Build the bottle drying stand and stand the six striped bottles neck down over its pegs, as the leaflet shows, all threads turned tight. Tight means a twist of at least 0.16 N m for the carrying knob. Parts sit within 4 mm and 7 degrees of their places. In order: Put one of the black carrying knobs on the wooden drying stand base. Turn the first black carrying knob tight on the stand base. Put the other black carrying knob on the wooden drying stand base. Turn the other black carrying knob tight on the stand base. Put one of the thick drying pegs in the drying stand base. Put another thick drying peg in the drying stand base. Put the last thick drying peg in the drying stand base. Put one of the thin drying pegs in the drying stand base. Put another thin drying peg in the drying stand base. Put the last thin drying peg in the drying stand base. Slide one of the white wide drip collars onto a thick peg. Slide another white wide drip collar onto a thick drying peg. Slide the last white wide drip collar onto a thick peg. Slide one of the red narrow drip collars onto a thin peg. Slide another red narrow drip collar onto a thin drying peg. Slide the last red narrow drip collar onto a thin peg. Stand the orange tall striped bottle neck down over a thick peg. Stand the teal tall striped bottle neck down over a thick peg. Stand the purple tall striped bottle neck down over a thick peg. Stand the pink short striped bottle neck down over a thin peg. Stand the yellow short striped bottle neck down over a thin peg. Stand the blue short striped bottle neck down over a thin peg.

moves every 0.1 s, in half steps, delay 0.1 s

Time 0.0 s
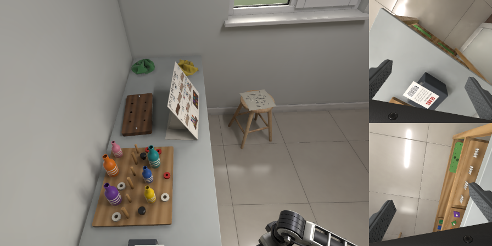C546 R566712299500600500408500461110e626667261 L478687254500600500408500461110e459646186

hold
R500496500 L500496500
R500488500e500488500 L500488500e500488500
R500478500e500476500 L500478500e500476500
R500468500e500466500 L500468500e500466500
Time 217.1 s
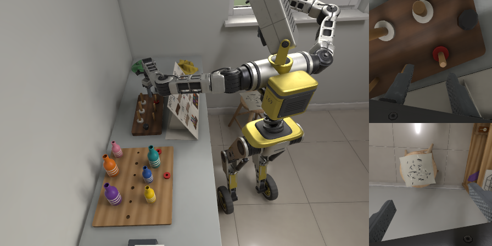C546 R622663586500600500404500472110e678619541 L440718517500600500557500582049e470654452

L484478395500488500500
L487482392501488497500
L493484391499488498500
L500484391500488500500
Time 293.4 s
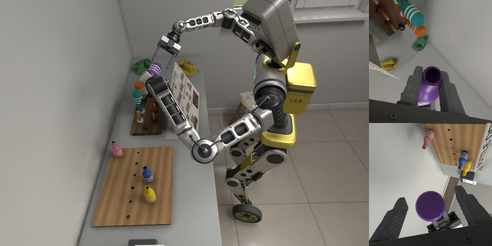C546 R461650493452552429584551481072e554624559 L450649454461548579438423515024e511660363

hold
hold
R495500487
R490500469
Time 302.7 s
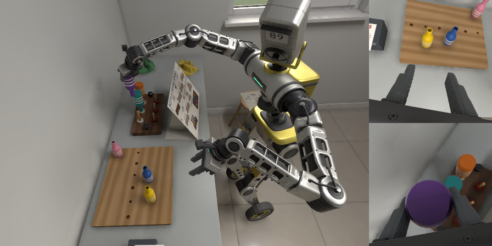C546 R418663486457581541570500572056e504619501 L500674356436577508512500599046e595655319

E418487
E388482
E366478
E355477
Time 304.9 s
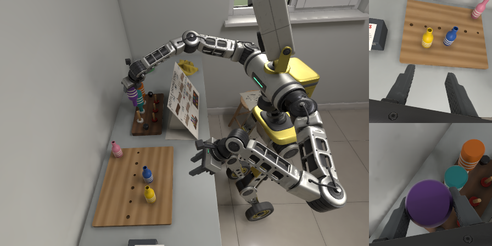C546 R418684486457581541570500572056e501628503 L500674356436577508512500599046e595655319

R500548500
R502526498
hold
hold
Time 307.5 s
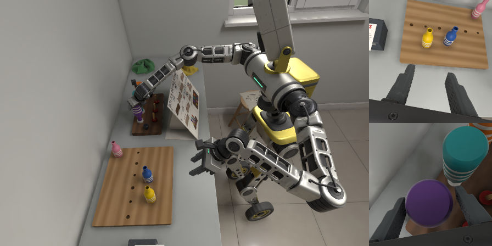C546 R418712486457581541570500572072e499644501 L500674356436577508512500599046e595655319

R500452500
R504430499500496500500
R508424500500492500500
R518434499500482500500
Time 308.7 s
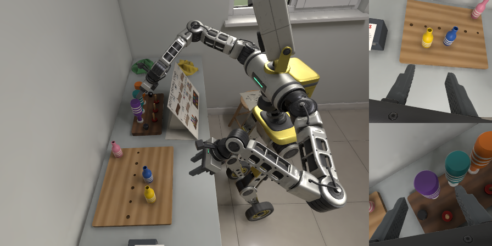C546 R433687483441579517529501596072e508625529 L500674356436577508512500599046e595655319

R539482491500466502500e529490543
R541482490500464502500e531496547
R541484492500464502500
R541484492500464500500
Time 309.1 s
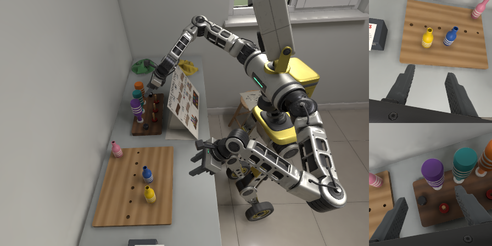C546 R442683482438578500502501600072e515623540 L500674356436576508512500599046e595655319

R541482492500464500500
R541482492498464502500
R543482492498464502500
R543484492500464502500
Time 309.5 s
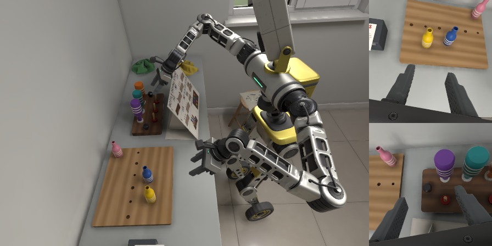C546 R452679480439577481471501596072e524626552 L500674356436577508512500599046e595655319

R543482492500466502500
R543484492500466500500
R542484494500466500500
R534486496500472502500
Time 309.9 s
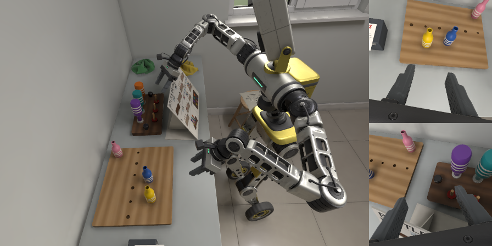C546 R461676478444577468450500587072e529629557 L500674356436577508512500599046e595655319

R524490496500480502500
R511496496500490500500
Re502494500
hold
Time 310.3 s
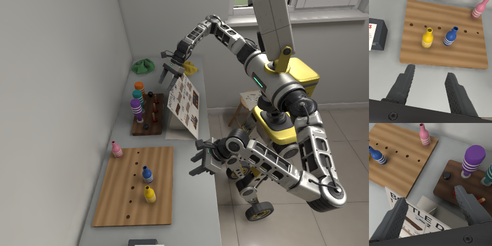C546 R466673477449576459437500578072e533631561 L500674356436577508512500599046e595655319

hold
B500500499
B500500494
B500500484
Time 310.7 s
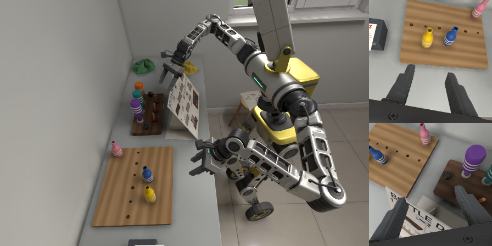C546 R466673478449576460438500578072e533630561 L500674356436577508512500599046e594655319

B500500472
R501500504 L498500502 B500500460
B500500450
R501500502 B500500442
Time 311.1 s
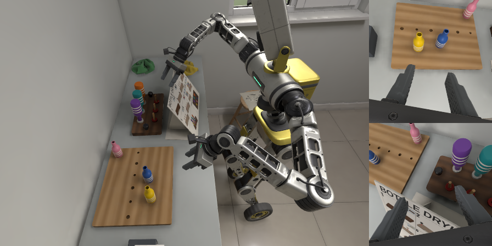C546 R470673491446576465445500584072e547630568 L491674366437577514522500598046e579655321

B500500435
R501500502 L499500503 B500500429
B500500424
B500500422
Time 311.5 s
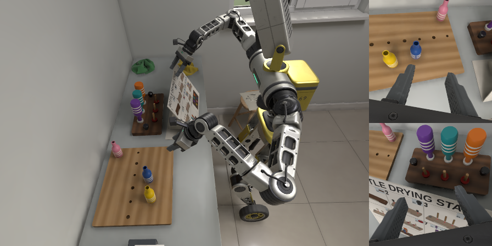C546 R479673513440576475461500592072e566630575 L478674387441577525538500592046e560655326

B500500423
B500500425
B500500428
B500500433
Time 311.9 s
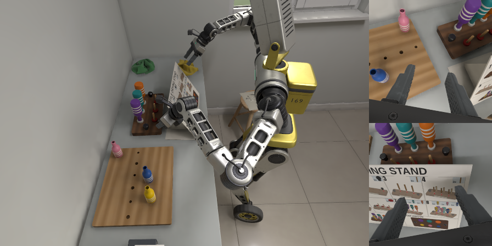C546 R500673543436576491486500599072e603631580 L466674421449577539561500579046e526655343

B500500440
L500500497 B500500449
R499500499 B500500459
B500500469
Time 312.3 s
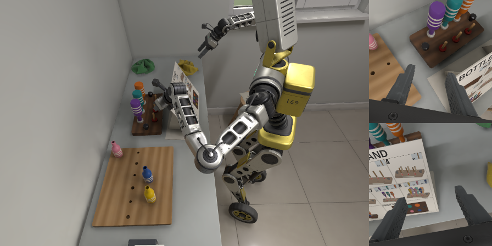C546 R517673559435576502503500600072e624630578 L463674445457577547574500567046e510655356

R498500499 B500500481
R498500499 L501500498 B500500492
R497500498 L500500497
R498500499 L500500497
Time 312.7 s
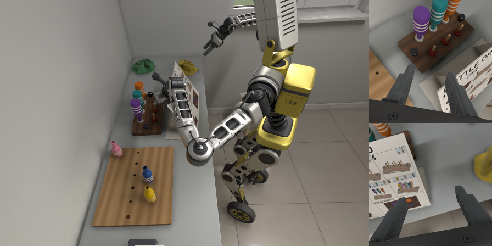C546 R522673563435576505508500600072e628630577 L463674451459577549577500564046e507655359

hold
hold
hold
E507501
E528505
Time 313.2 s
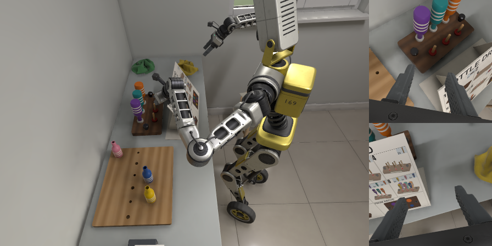C546 R522673562435576505508500600072e628630577 L463674451459577550577500564046e507655359

E559511
E593518
E620523
E637527
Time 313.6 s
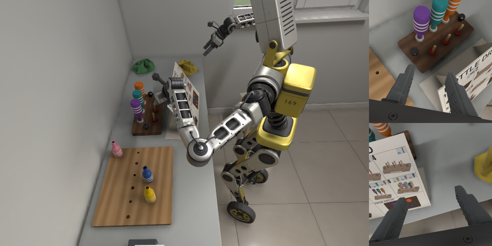C546 R522673562435576505508500600072e628630577 L463674451459577550577500564046e507655359

E641527
E632526
E610521
E578515
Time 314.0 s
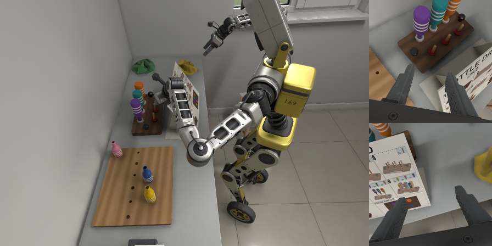C546 R522673562435576505508500600072e628630577 L463674451459577550577500564046e507655359

E544508
hold
hold
hold
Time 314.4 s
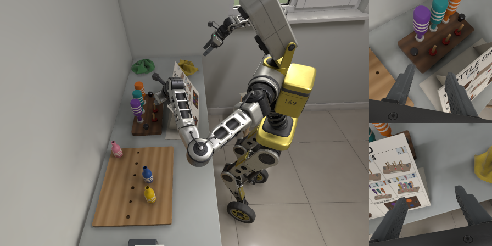C546 R522673562435576505508500600072e628630577 L463674451459577550577500564046e507655359

hold
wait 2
L479508491500492500496
L452518482500484498500
L427530470498478498500
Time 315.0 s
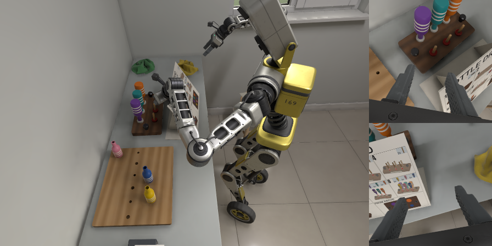C546 R522673562435576505508500600072e628630577 L460675450457577548574500567042e507656359

L412536464498472498500
L404540461498468498500
L402540461498468498500
L402540459498468498500
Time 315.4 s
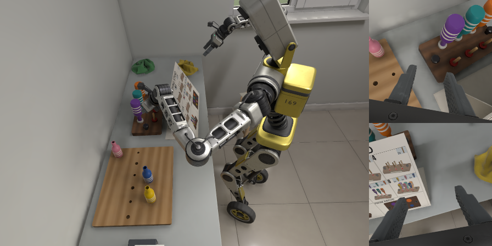C546 R522673562435576505508500600072e628630577 L443682443451578539561499579042e505658361

L402538459498466498500
L402538459498466498500
L402538459498466500500
L404540459498468500500
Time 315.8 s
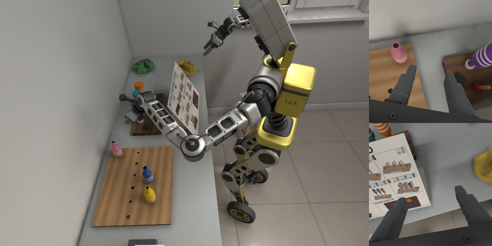C546 R522673562435576505508500600072e628630577 L422690434445580525540499592042e501661369

L408540462498470500500
L418544465498472500500
L429548473498476500500
L456550482500484500500
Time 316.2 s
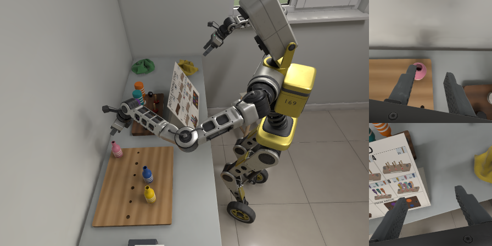C546 R522673562435576506508500600072e628630577 L403700426442581511519500598042e496663382

L481544493
L494526497500498502500
L498508500
hold
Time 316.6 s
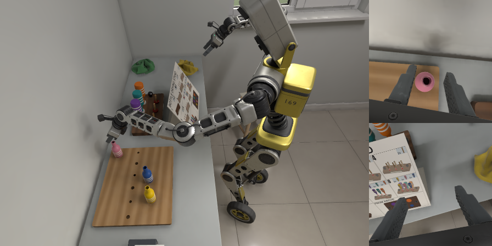C546 R522673562435576505508500600072e628630577 L397709423442581507511500599042e494665389

hold
L500518500
L502540500
L502554502
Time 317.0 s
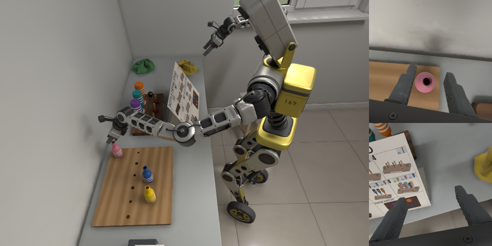C546 R522673562435576505508500600072e628630577 L397713423441581507512500599042e494667389

L500554500
L500544500
L500530500
L500514500
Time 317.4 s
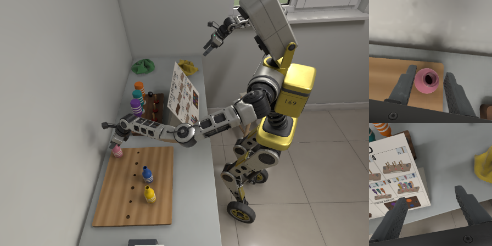C546 R522673562435576505508500600072e628630577 L397722423441581507512500599042e495670391

hold
hold
L500500500500500500460
L500500500500500498460
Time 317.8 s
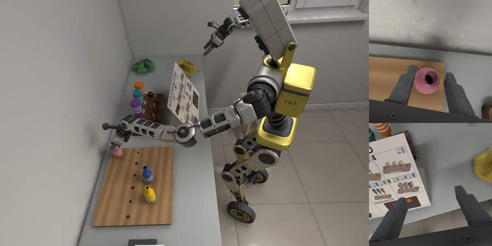C546 R522673562435576505508500600072e628630577 L397723423441581507512500599025e495671392

L500500500500500498475
hold
R498500500498500500488 L502498500
R491496495492500501500 L502480502
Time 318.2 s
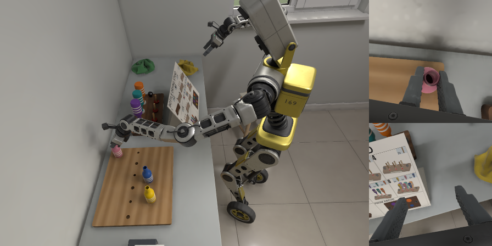C546 R522673562435576505508500600072e628630577 L397722423442581507512500599021e495670392

R483492488484500502500 L505456509502498498500
R476488483474498501500 L521436527511496491500
R470484480466498502500 L538432547520496484500
R467480478464498501500 L550438563527496481500
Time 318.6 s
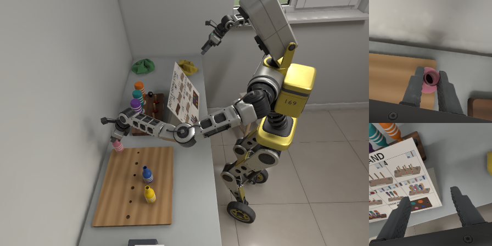C546 R517671559435575490507519598060e624629577 L401711429447584512509492599021e494667389

R467480476462498501500 L556444570529494480500
R467480476461498503500 L559448572529494478500
R467482478463498503500 L559448572529494478500
R467480478464498501500 L559450572531494478500
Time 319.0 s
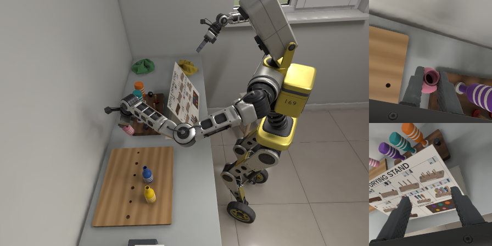C546 R510667554434569469506546589060e618629578 L414699444459587528502470595020e494665388

R467478478462498501500 L557450574531494476500
R467478478462498501500 L557448574531494476500
R467478478463498503500 L559446574529496478500
R467478478463498503500 L559448572529496478500
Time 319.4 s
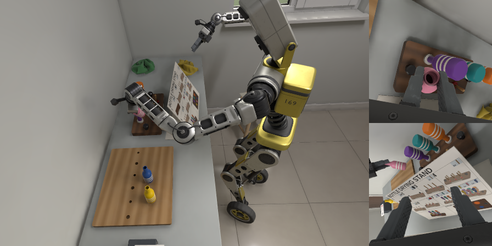C546 R502662549435556450504569572060e610632578 L426688460472584546491450586020e494665390

R467478478464498501500 L557448572529494478500
R466478480462498501500 L555448572529494478500
R466476480461500503500 L556446570531494478500
R466476480463500503500 L556446570531494478500
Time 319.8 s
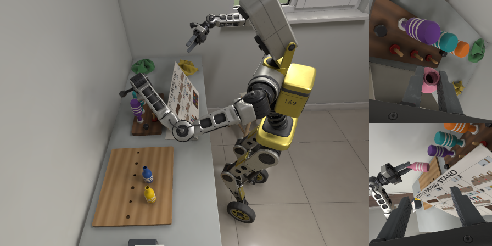C546 R495657544435539435502587550060e603637578 L439677475483576563477435572020e493666393

R468476480464498501500e464520495 L555446570529494478500
R468476482462498501500e467516494 L556446570529494478500
R466476481461498503500e463526493 L555446570529494478500
R466476481464498501500 L555446570529496478500
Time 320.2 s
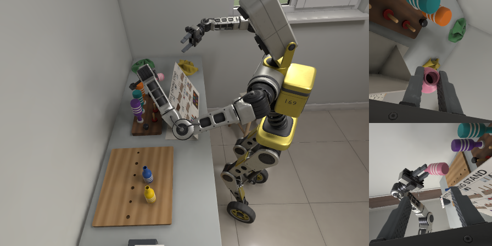C546 R489652540435521427501596527060e597640577 L449667489490564576464426557020e493668397

R468478484466500502500 L556442570531494478500
R476482487471500502500 L554446567529494478500
R483486492480500501500 L550446563529496480500
R490492497488500500500 L542454552524496485500
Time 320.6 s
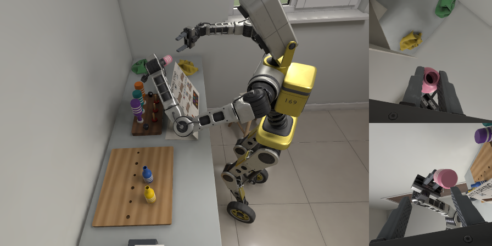C546 R482648537436502423500600503060e590646575 L461655504496547588449423539020e494670404

R498498498 L530468536516496488500
L516484518509498493500
hold
hold
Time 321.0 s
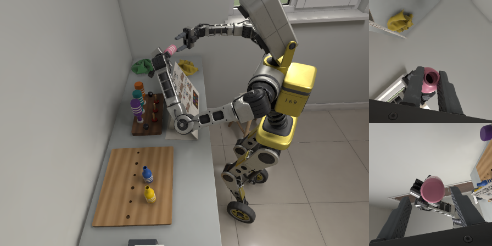C546 R482647537436500423500600500060e589647574 L466649510497538593443423529020e494672408

hold
R490500487 L500500500
R481502473502498500500
R475502462
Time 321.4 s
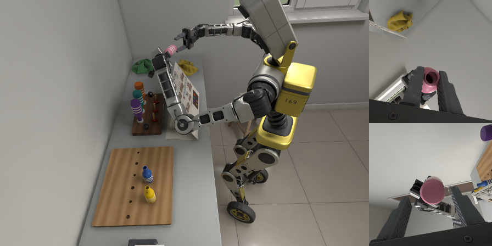C546 R480648534436500423500600500060e587647573 L466649510497538593443423530020e494672408

R475502458
R478502455
R479500457
R482500467
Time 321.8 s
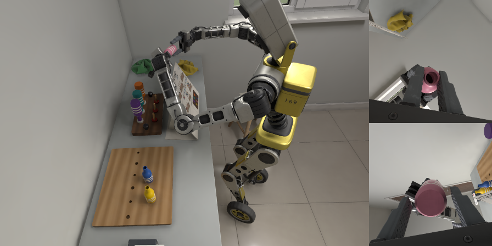C546 R475648526437500423500600501060e583648572 L466649510497538593443423530020e494672408

R489500478
R495500491
hold
hold
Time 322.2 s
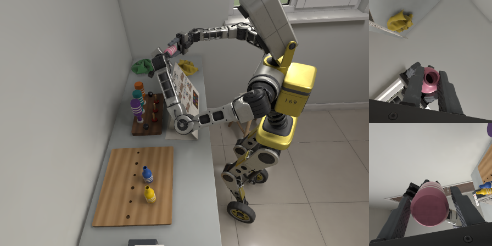C546 R473648522437500423500600501060e580648570 L466649510497538593443423530020e494672408

R500500500500500500460
R500500500500500500460
R500500500500500500460
R500500500500500500490
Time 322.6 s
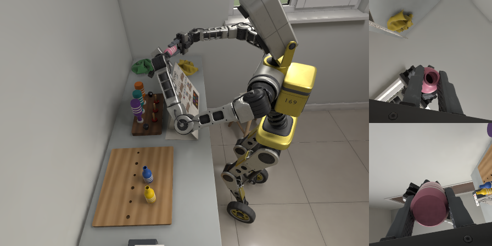C546 R473648522437500423500600501044e580648570 L466649510497538593443423530020e494672408

R500498500500500500490
R500498500500500500490
hold
R500500500
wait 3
L500500500500500500521
hold
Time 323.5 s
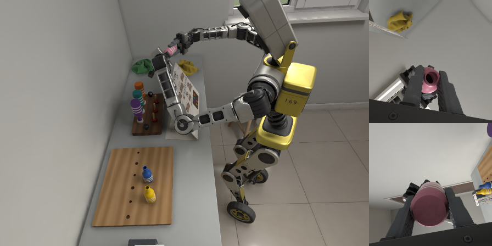C546 R473648522437500423500600501044e580648570 L466649510497538593443423530020e494672408

hold
hold
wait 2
R510498517 L489500478
R518496531 L478502455498502502500
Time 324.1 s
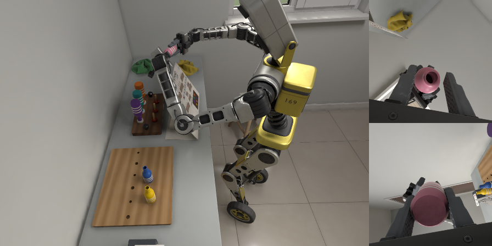C546 R473648522437500423500600501044e581648571 L466649510497538593443423530041e494672407

R510490517 L466516435491506505500
R497484496 L461532428483508510500
R493488489 L460544432476512513500
L465550441472516516500
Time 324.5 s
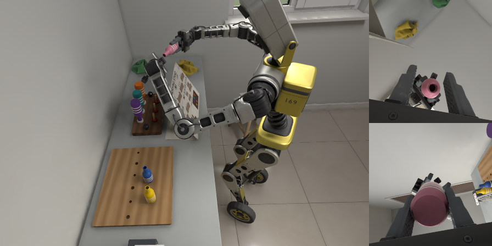C546 R475646525437500423500600501044e582647571 L460652498499544590447424537041e494671401

L468554448470516516500
L470554448470516516500
L470554448470516516500
R500498500 L468552450469516518500
